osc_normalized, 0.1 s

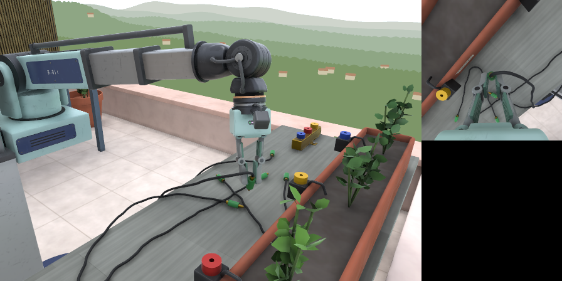R 120 -742 163, -18 -18 -97, -72 70 0, 14. Base. Camera -373 -1021 477, 73 56 -39, 61 -79 1

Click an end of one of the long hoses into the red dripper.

[-0.147, -0.034, 0.021, -0.072, 0.063, 0.020, 1.00, 0.000, 0.000, 0.000]
